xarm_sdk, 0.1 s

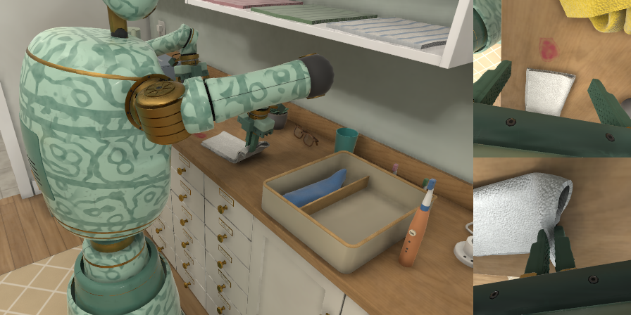R 456 -47 53, -2 17 -99, 14 -98 -17, 8. L 422 241 131, 0 -25 -97, 100 8 -2, 100. Base. Camera -200 -855 600, 52 70 -49, 81 -58 3
right.set_servo_cartesian([455.7, -47.2, 53.0, -170.2, -0.3, 7.9])
right.set_gripper_position(65)
left.set_servo_cartesian([421.9, 241.2, 131.4, -178.9, 14.3, 94.7])
left.set_gripper_position(772)
base.move(0.0, 0.0, 0.0)

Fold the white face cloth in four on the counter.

right.set_servo_cartesian([453.1, -33.3, 68.9, -171.3, -0.3, 7.9])
right.set_gripper_position(48)
left.set_servo_cartesian([421.8, 241.2, 131.3, -178.9, 14.4, 94.7])
